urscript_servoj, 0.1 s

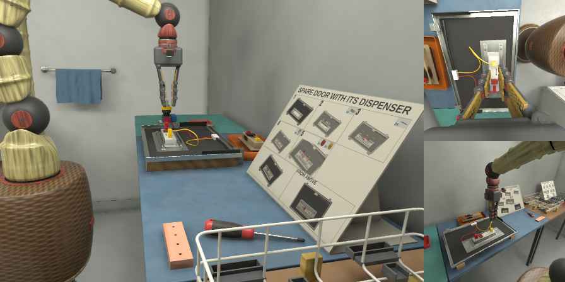R joints -9 -11 22 100 0 68 -86, 469 69 159, 1 0 -100, -100 -9 -1, 19. Torso joints 80. Camera 431 -1037 301, 17 95 -25, 99 -17 2
servoj([-0.1556, -0.1935, 0.3865, 1.7530, -0.0018, 1.1874, -1.5020])
rq_move(218)
set_torso([0.080])

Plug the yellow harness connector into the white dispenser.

servoj([-0.1553, -0.1841, 0.3581, 1.7166, -0.0016, 1.2515, -1.5026])
rq_move(149)
